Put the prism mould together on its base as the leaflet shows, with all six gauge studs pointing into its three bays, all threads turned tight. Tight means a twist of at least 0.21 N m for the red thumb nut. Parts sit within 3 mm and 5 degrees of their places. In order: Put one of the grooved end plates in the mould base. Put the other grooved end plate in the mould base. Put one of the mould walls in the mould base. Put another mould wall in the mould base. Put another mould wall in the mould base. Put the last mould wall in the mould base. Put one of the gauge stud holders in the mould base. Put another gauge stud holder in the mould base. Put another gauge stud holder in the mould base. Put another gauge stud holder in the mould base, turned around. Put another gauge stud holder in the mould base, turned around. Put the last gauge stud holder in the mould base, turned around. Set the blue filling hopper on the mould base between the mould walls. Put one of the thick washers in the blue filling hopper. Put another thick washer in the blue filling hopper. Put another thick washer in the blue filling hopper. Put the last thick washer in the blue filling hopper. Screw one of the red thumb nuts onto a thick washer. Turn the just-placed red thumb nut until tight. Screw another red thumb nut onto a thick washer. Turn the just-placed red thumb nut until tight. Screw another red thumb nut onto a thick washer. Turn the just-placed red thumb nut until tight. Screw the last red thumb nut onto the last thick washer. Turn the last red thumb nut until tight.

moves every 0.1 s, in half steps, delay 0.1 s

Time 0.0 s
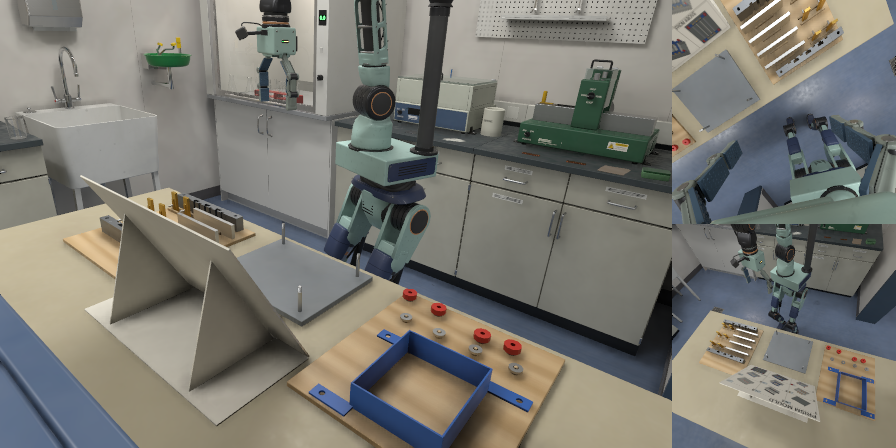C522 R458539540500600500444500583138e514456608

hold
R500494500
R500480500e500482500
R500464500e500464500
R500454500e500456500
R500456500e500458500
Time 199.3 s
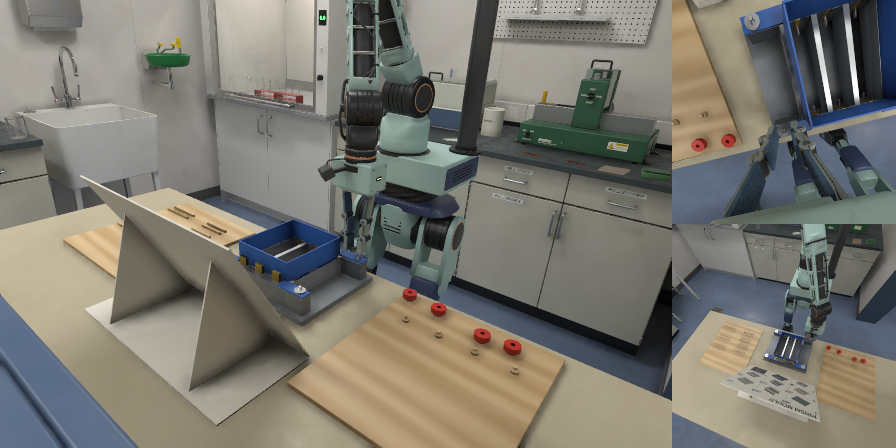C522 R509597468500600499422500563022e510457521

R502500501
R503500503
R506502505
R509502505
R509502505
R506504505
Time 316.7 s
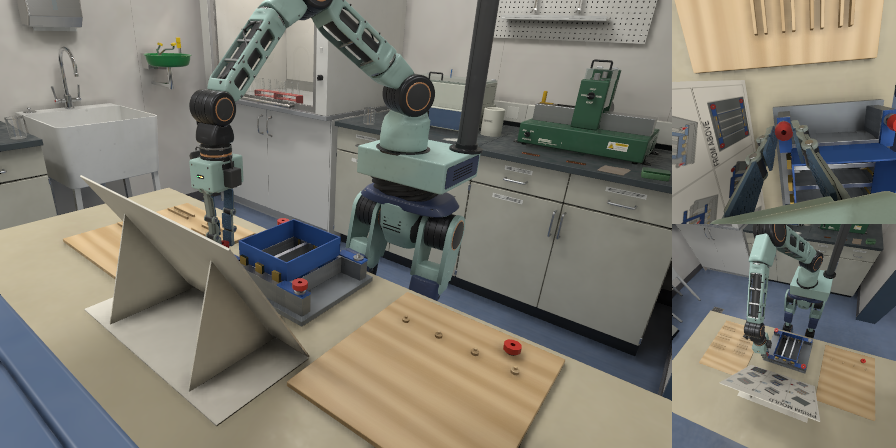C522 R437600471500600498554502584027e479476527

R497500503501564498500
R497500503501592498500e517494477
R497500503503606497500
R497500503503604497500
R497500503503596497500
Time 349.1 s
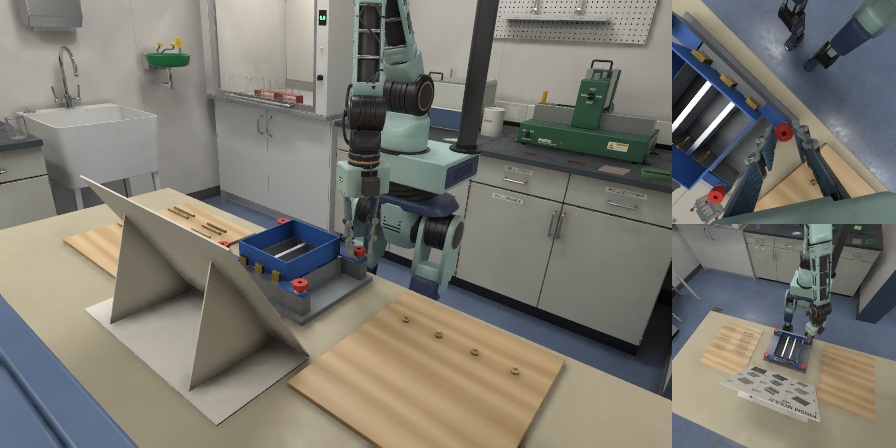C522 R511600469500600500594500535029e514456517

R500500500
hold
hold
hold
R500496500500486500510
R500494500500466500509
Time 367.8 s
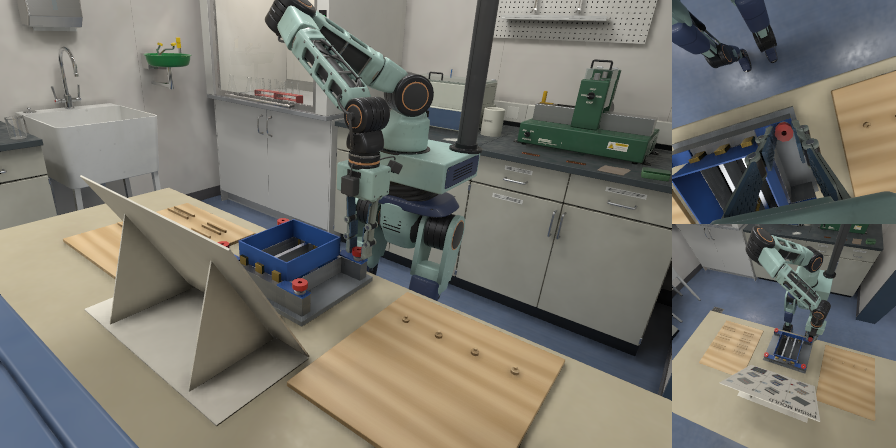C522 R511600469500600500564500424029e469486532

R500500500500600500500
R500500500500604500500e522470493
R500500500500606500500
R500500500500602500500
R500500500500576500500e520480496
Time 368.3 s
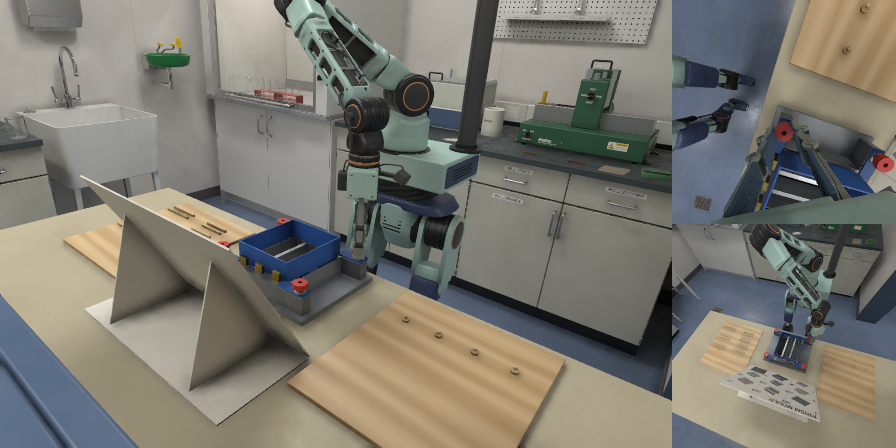C522 R511600469500600499472499404028e476477530

R499500502500548500500
R499500502500538500500
R499500502500536500500
R499500502500534500500
R499500502502540501500
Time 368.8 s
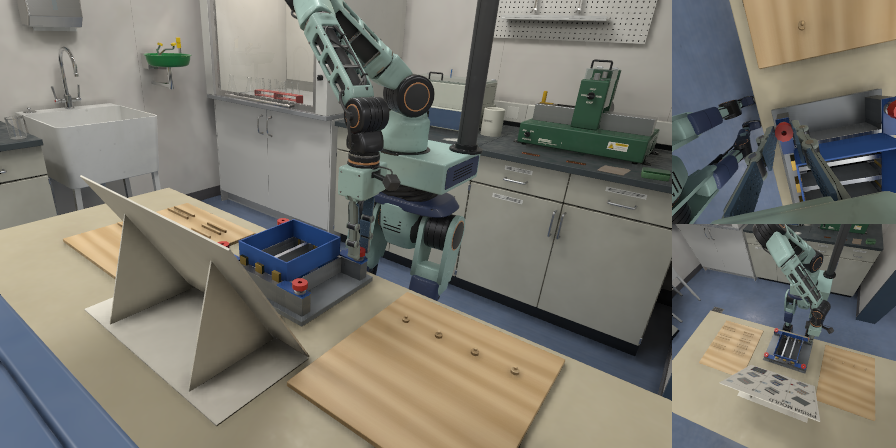C522 R511600469500600499437500422028e479474529

R500500503502566501500e518484492
R500500503500592500500
R500500503501604498500
R500500503503606500500
R500500503503606500500e537474484
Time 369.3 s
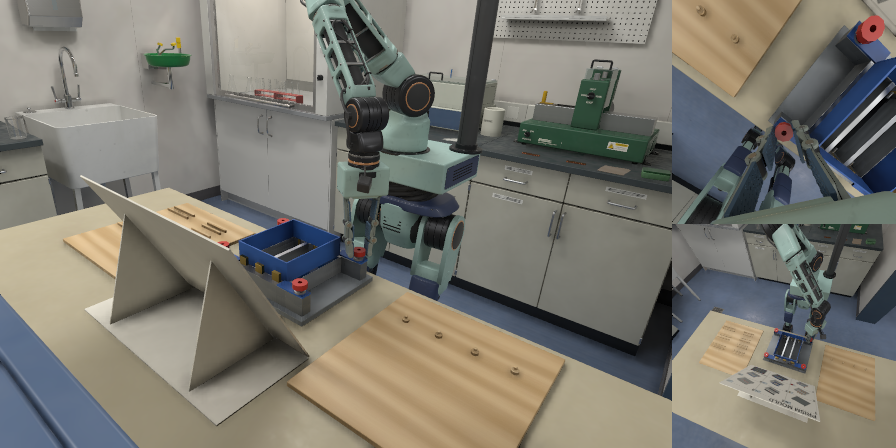C522 R511600469500600499400500495028e488468526

R500500503500602500500
R500500503500576500500
R502500501502548501500
R500500500502538501500e510496495
R500500500500536500500
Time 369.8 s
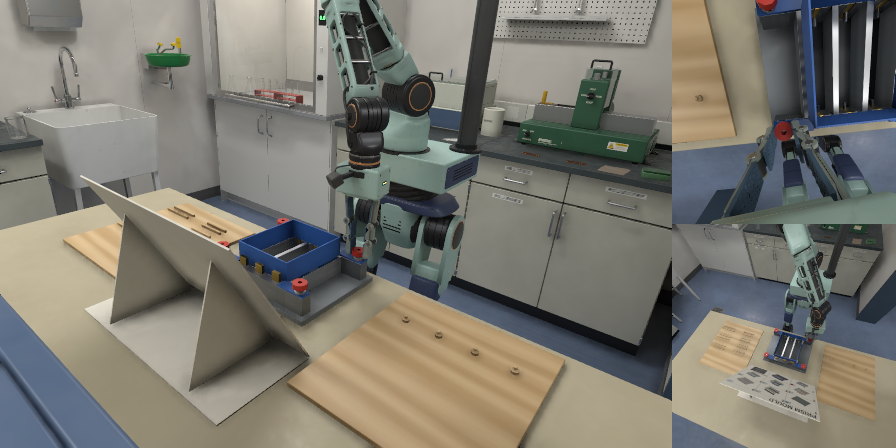C522 R512601469500600499418500557027e494463524

R500500500500536500500
R500500500500540500500
R500500500500564500500
R499500502500592500500
R499500502500604500500e535486487
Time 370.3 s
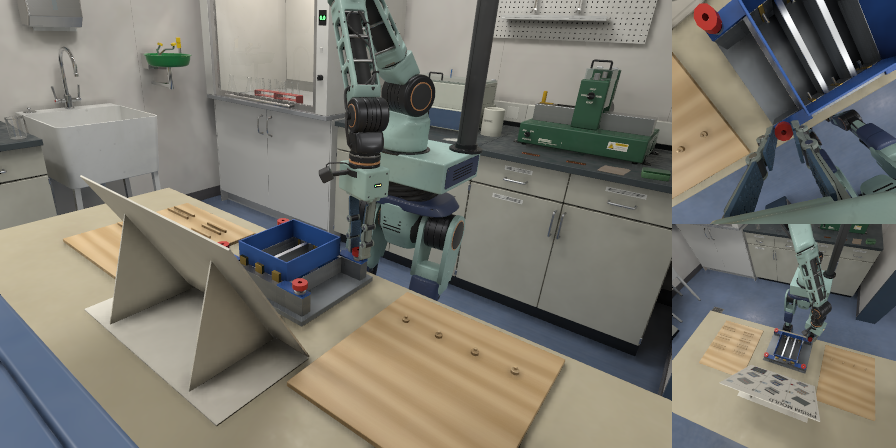C522 R512601469500600499462501592027e501460521

R499500502500606500500
R499500502501606498500
R499500502501608498500
R499500502502606501500e535490487
R499500502502602501500
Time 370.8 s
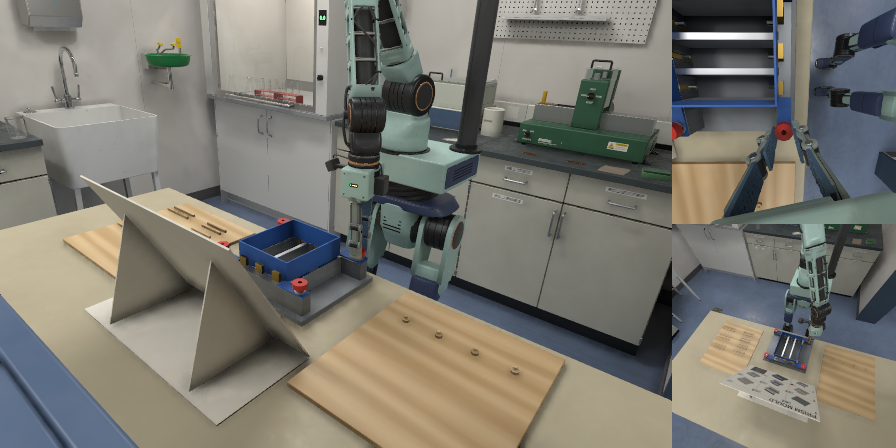C522 R512601469500600499559500581027e510457518

R499500502502574501500
R500500503502544501500
R500500503502528501500
R500500503502526501500
R499500504502526501500
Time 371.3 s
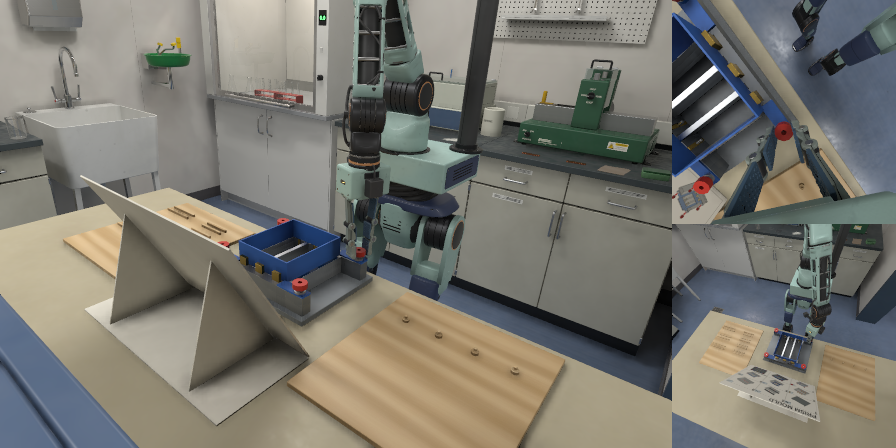C522 R512601469500600499589500546027e515456516

R499500504503524500500
R500500503503514500500
hold
hold
R500500503500484500511
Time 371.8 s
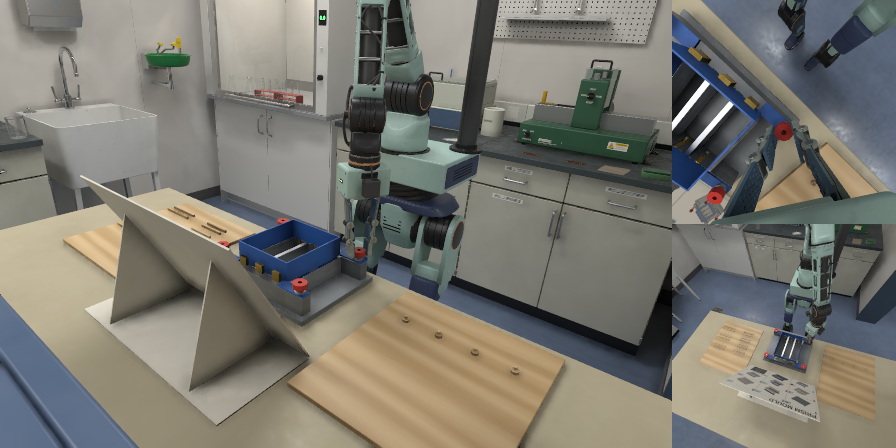C522 R512601469500600499594500535027e516456516

R499500504500464500500
R500500503503436500500
R500500500502412501500
R498500499500400500500
R500500500500394500500e461510514
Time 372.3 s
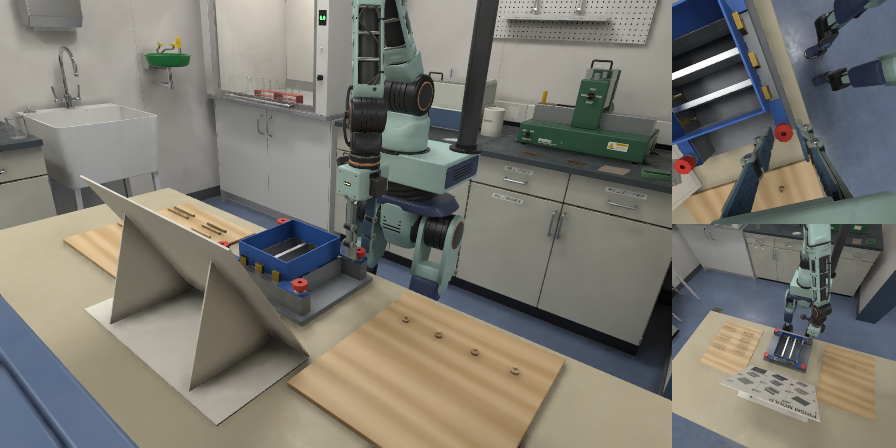C522 R511601470500600500544500590038e511457517

R500500500500394500500
R500500500500396500500
R501500498500394500500
R500500500501394498500e456516515
R500500500501396498500
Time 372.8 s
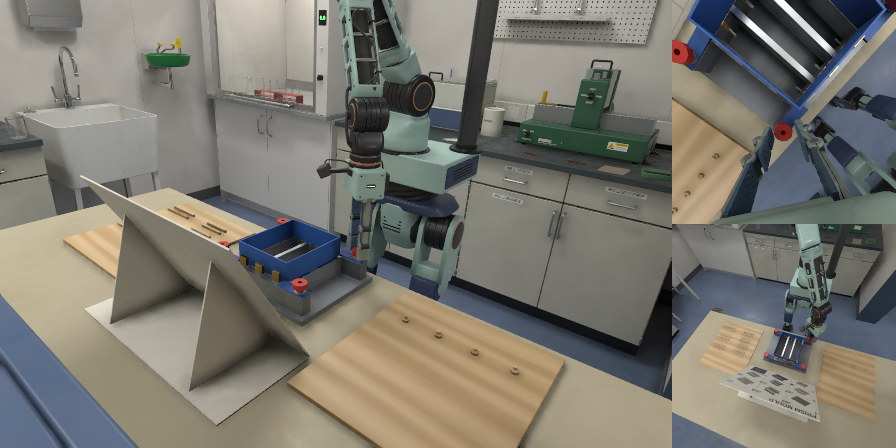C522 R512600470500600500455500589038e501460521

R500502500498396499500
R501502498498392499500e457522516
R500500500500392500500
R499500502500394500500e459526514
R500500500500394500500
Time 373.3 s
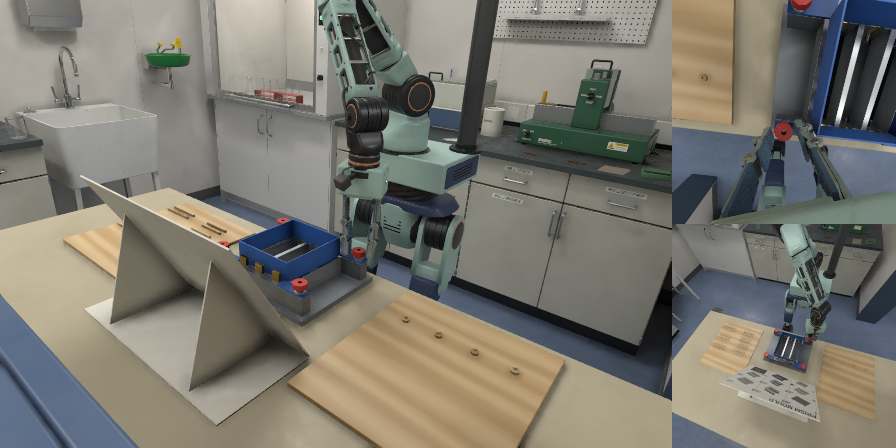C522 R511601470500600500400500508038e490466525

R500500500500394500500e460528513
R501500498500394500500
R500500500500394500500e461532511
R500500500500394500500
R500502500498394499500
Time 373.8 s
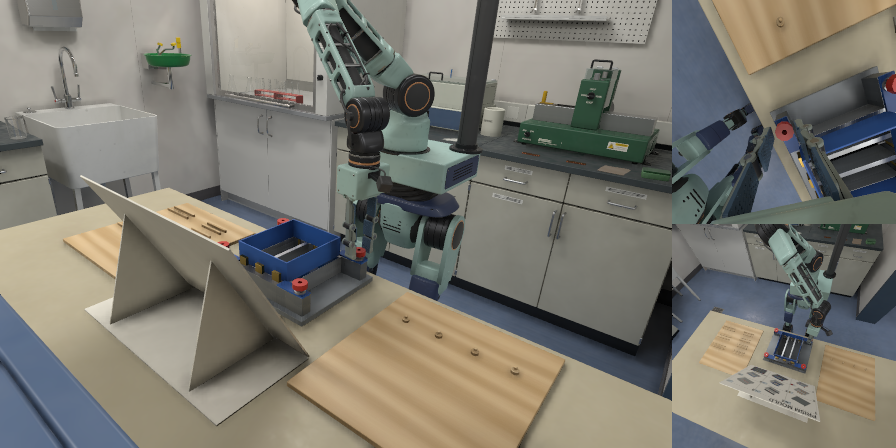C522 R511600470500600500441500419038e479474529

R501502498498394499500e468534512
R500500500499394502500
R500500500499394502500e472532508
R500500500500394500500
R500500500500396500500e475532508
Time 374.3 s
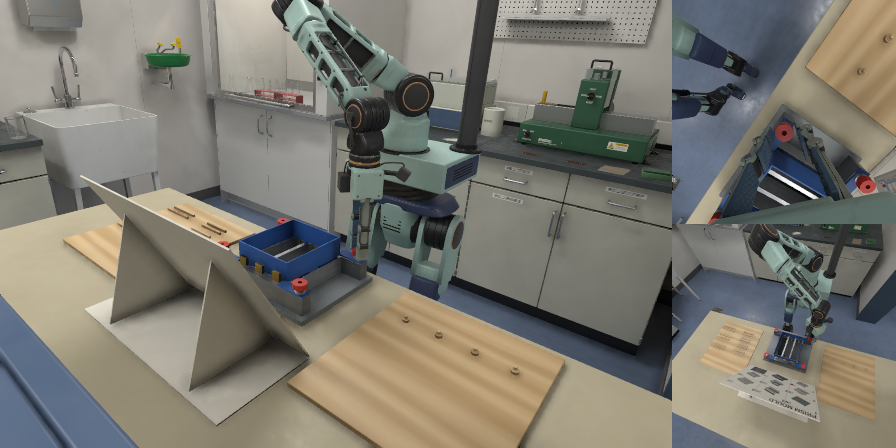C522 R511600469500600500547500412038e471483531

R500500500500402500500
R500500500500420500500
R500500500500456500500
R500500500500486500500
hold
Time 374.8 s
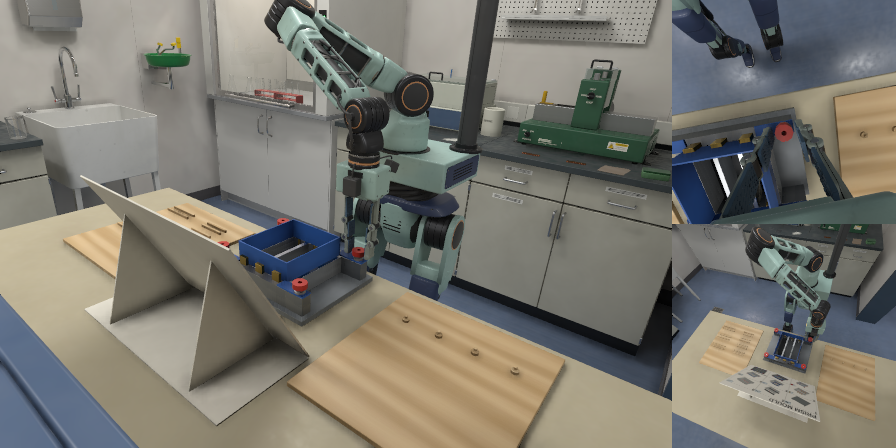C522 R511600470500600500583500444038e468488532

hold
R500500500500516500480e500500500
R500500500500534500500
R500500500500560500500
R500500500500586500500e517478496
